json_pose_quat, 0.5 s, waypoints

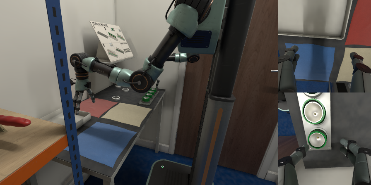R 348 -427 820, 0 0 -100, 100 -4 0, 79, tips 0 -49 146, 12 47 147, -12 47 147. L 544 237 875, 0 0 -100, 0 -100 0, 126, tips 0 75 145, 12 -74 147, -12 -74 147. Base. Camera 58 830 1216, 29 -89 -34, -95 -32 3
{"right": {"position": [0.348, -0.427, 0.820], "rotation": [0.000, -0.720, -0.694, 0.001], "gripper": 0.079, "thumb": [0.000, -0.049, 0.146], "index": [0.012, 0.047, 0.147], "middle": [-0.012, 0.047, 0.147]}, "left": {"position": [0.544, 0.237, 0.875], "rotation": [0.001, -1.000, 0.000, 0.001], "gripper": 0.126, "thumb": [0.000, 0.075, 0.145], "index": [0.012, -0.074, 0.147], "middle": [-0.012, -0.074, 0.147]}, "base": [0.000, 0.000, 0.000]}

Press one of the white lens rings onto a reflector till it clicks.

{"right": {"position": [0.432, -0.474, 0.810], "gripper": 0.080, "index": [0.012, 0.048, 0.147], "middle": [-0.012, 0.048, 0.147]}, "left": {"rotation": [0.000, -1.000, 0.000, 0.001]}}
